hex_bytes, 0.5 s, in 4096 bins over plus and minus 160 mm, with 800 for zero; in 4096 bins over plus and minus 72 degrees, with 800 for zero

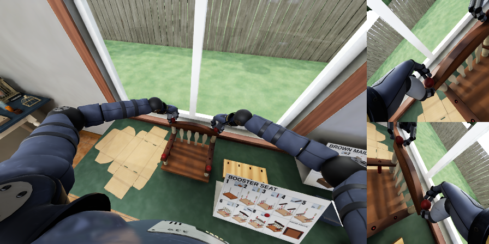R 196 582 446, 1 100 0, -41 0 91, 31, tips 15 24 125, 23 69 125, 6 70 125, -10 40 65, -22 41 56. L -65 582 518, 0 100 0, -52 0 -85, 31, tips 15 -24 125, 24 -70 125, 6 -70 125, -10 -40 66, -21 -39 60. Base. Head 14 49. Camera 877, 0 76 65, 100 0 0

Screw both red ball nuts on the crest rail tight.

7F98027FF8088013B7ACF8008008008008008008008008008017FE80E80B7E681C7FB7FD7FF809806404ACA800800800800800800800800800800800800800800800800800800800800
